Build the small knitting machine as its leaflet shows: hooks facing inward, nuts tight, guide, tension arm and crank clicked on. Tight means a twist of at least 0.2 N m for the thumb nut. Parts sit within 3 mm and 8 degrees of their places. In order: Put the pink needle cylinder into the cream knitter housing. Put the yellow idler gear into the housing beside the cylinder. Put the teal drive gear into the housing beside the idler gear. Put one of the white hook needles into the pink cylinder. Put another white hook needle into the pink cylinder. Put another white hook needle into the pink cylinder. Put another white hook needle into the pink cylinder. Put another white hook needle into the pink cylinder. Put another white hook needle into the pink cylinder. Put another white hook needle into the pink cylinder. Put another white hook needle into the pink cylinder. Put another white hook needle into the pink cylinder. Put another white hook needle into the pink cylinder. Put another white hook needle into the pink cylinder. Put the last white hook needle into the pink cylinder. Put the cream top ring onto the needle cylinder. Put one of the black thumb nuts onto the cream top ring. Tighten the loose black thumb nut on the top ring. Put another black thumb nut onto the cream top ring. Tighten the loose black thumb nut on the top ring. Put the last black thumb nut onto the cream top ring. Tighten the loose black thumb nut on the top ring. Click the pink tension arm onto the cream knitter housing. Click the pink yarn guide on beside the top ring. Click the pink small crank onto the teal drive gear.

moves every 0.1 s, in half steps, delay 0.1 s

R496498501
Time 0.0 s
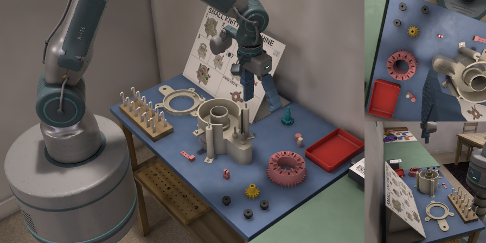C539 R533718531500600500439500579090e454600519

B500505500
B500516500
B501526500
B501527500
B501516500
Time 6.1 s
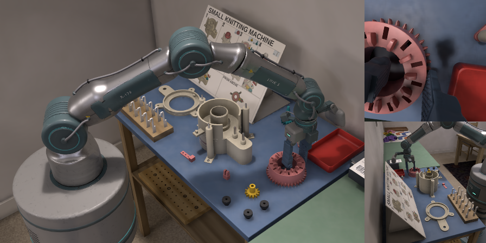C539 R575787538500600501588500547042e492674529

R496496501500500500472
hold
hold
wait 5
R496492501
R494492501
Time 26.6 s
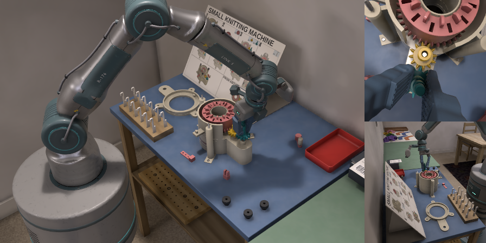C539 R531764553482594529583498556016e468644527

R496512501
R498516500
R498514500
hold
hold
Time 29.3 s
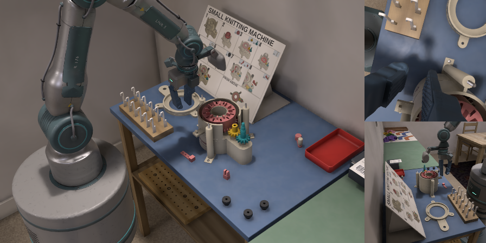C539 R483756583492599514582498557023e431625538

R394518562493500495500
R394518562493498495500
R394518560493498495500
R394518560491500495500
R397518558491500495500
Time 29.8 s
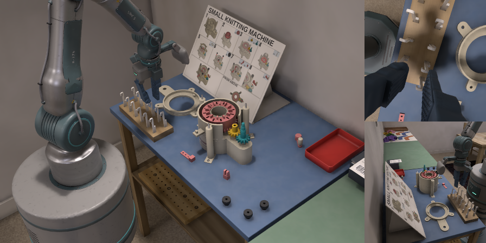C539 R455761600498600506581498558023e421624546

R420526546495500497500
R448532530498500498500
R476524514
hold
hold
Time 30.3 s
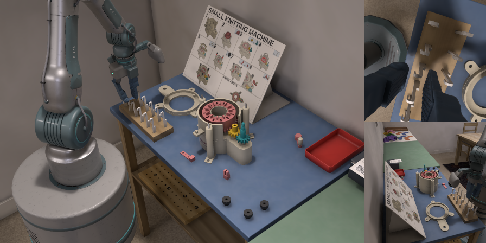C539 R437768611502600501581498558023e416627557

R500496498
hold
hold
hold
R501498496
hold
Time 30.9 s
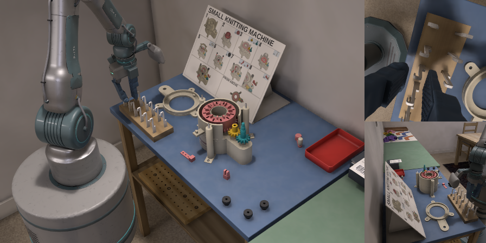C539 R437768611501600501581498558023e416627557

hold
hold
R498520498498496498500
R498542500493494497500
R496544499
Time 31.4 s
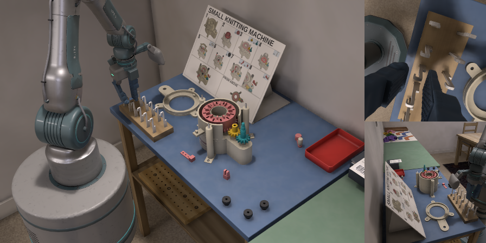C539 R437771611502600500580498560023e417628558

R495528497
R497512494
hold
hold
R500496498500500500477
hold
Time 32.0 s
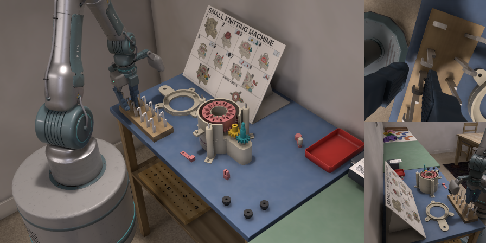C539 R437777611502600498580499560023e418631565

hold
hold
hold
hold
hold
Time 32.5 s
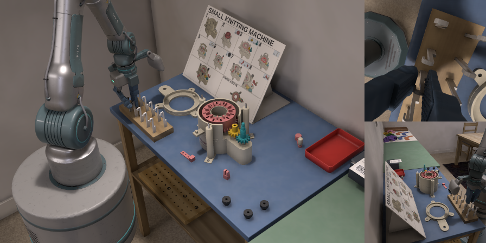C539 R437777611502600498580499560011e418631565

hold
hold
R500472498
R503444495502496500500
R516418487502478500500
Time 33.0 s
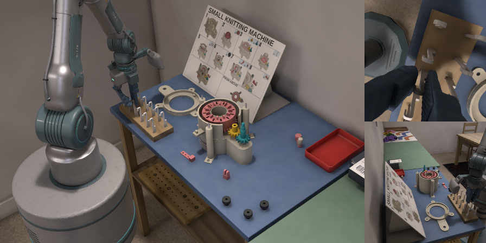C539 R437774611502600498580499560011e418630564

R531408477500454500500
R548406469500430500500
R561418461500414500500
R570440455500402500500
R572464455500398498500
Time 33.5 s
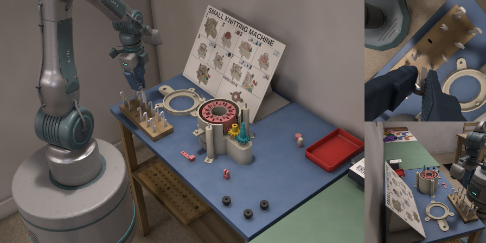C539 R448752603502600501535498594011e414622543

R572478455498398498500
R572482453498396498500
R572482453498396500500
R572484453498398500500
R572484453498398498500
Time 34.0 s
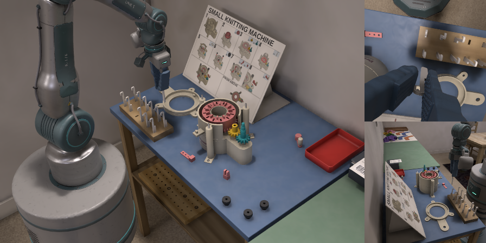C539 R465746593501600503451498587011e416621535

R572484453498396498500
R570482453498396498500
R572484455498396498500
R572484455498398498500
R572484453496398499500
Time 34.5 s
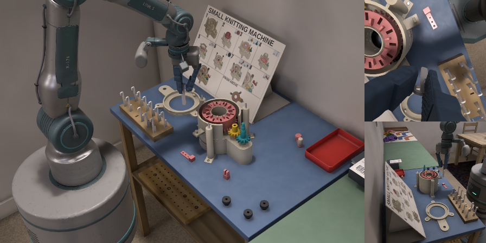C539 R486742579499600503400499501011e422622533

R572484453498396498500
R570486455498396498500
R568492455497400496500
R563500458497410496500
R544520471498438498500
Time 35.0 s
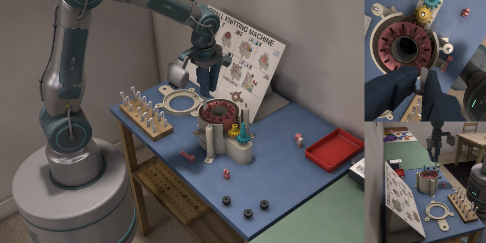C539 R504739567499600500439500420011e430624533

R522536487500468498500
R505530495500488498500
R498510498
hold
hold
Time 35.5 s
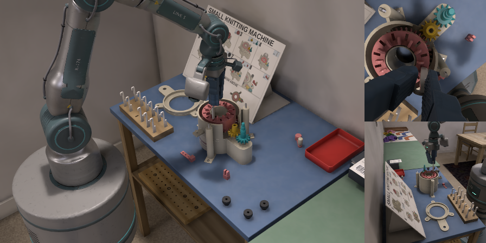C539 R509744564500600500458500409011e437626534

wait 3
R496498501
hold
hold
R498498500
hold
R498502500
